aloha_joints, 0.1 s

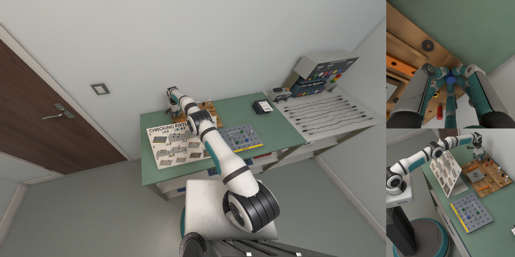R joints -26 81 30 0 61 24, 763 344 43, 12 6 -99, 99 4 12, 21, tips 0 -19 146, 18 -6 147, 11 15 147, -10 15 147, -18 -6 147. Torso joints 774. Base. Camera 17 189 860, 59 0 -81, 0 -100 0
[-0.453, 1.418, 0.528, 0.003, 1.056, 0.413, 0.13, 0.000, -0.019, 0.146, 0.018, -0.006, 0.147, 0.011, 0.015, 0.147, -0.010, 0.015, 0.147, -0.018, -0.006, 0.147, 0.774, 0.000, 0.000, 0.000]

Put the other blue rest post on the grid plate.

[-0.453, 1.417, 0.528, 0.003, 1.056, 0.413, 0.09, 0.000, -0.015, 0.144, 0.012, -0.004, 0.143, 0.007, 0.009, 0.143, -0.006, 0.009, 0.143, -0.011, -0.003, 0.143, 0.774, 0.000, 0.000, 0.000]
